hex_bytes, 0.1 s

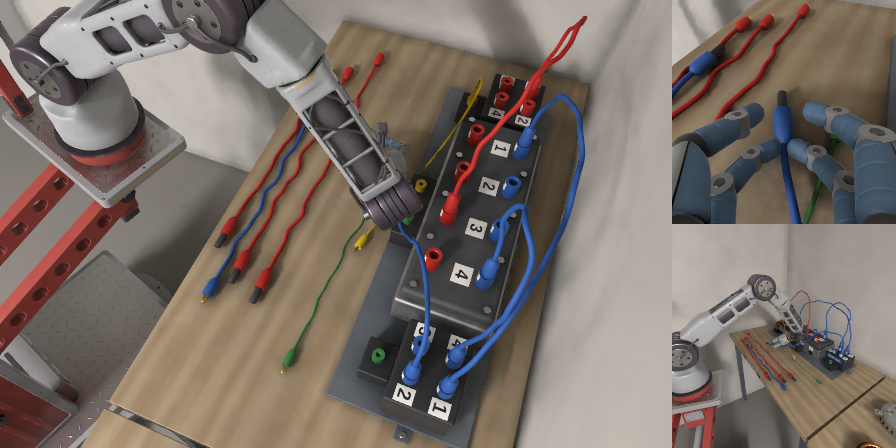R 77 820 684, -5 54 84, 100 -1 6, 32, tips 18 -24 147, 18 24 146, -18 10 145, -18 -11 145. Base. Camera 852, 0 85 53, 100 -1 0

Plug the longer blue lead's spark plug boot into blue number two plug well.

87A7FA7B77C77737A7BED800800800800800800800800800800800800800800800
